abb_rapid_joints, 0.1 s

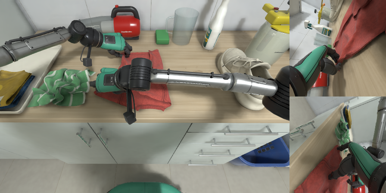R joints 77 24 -87 110 39 -50 -1, 462 119 899, 54 2 -84, 5 100 6, 96, tips 15 -10 123, 24 100 126, 7 104 126, -10 40 66, -22 39 59. L joints 85 37 -90 67 125 -36 -88, 671 102 896, 49 -14 -86, -6 98 -19, 5, tips 16 -41 121, 23 -61 124, 6 -61 123, -10 -40 62, -21 -39 56. Torso joints 248. Base. Head 0 46. Camera 132 0 1292, 60 0 -80, 0 -100 0
T_ROB_R: MoveAbsJ [76.7,24.3,-87.3,109.6,39.1,-49.7,-0.8], vmax, fine, tool0;
T_ROB_R: g_MoveTo 96.0;
T_ROB_R: Set_thumb [14.8,-10.3,123.2];
T_ROB_R: Set_index [23.7,99.9,126.1];
T_ROB_R: Set_middle [6.5,104.1,125.6];
T_ROB_R: Set_ring [-9.9,40.2,65.8];
T_ROB_R: Set_little [-21.6,38.7,59.2];
T_ROB_L: MoveAbsJ [84.7,36.7,-89.6,66.8,125.1,-35.7,-87.7], vmax, fine, tool0;
T_ROB_L: g_MoveTo 5.3;
T_ROB_L: Set_thumb [16.5,-40.7,120.9];
T_ROB_L: Set_index [22.5,-61.3,123.8];
T_ROB_L: Set_middle [5.8,-60.7,123.0];
T_ROB_L: Set_ring [-9.6,-39.9,61.9];
T_ROB_L: Set_little [-20.9,-39.3,56.1];
Set_torso [247.8];
Set_base [0.0,0.0,0.0];
Set_head [0.1,45.9];

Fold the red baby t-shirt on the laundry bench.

T_ROB_R: Set_thumb [14.8,-10.2,123.6];
T_ROB_R: Set_index [23.9,103.9,124.7];
T_ROB_R: Set_middle [6.5,104.0,125.5];
T_ROB_R: Set_ring [-10.0,40.2,65.4];
T_ROB_R: Set_little [-21.0,39.5,58.8];
T_ROB_L: MoveAbsJ [83.5,36.5,-88.2,66.2,126.4,-35.8,-89.1], vmax, fine, tool0;
T_ROB_L: g_MoveTo 9.0;
T_ROB_L: Set_thumb [15.5,-38.7,121.9];
T_ROB_L: Set_index [22.9,-62.1,124.6];
T_ROB_L: Set_middle [5.8,-61.0,123.8];
T_ROB_L: Set_ring [-9.7,-39.9,58.9];
T_ROB_L: Set_little [-20.9,-40.3,54.0];
Set_base [-0.1,0.1,0.0];
